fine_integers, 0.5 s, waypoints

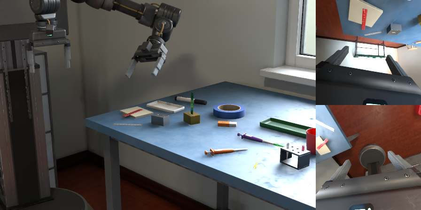R 456 -25 203, 0 0 -100, 0 -100 0, 110. L 511 287 148, 38 -67 -63, 92 36 17, 110. Camera 1977 -544 533, -82 50 -29, 53 85 -2
45617,-2475,20257,31412,7,5,11000,51134,28721,14761,13718,18417,-4418,11000

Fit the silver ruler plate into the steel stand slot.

45634,-2487,20267,31416,14,11,11000,52577,26969,14123,20118,12648,-464,9698
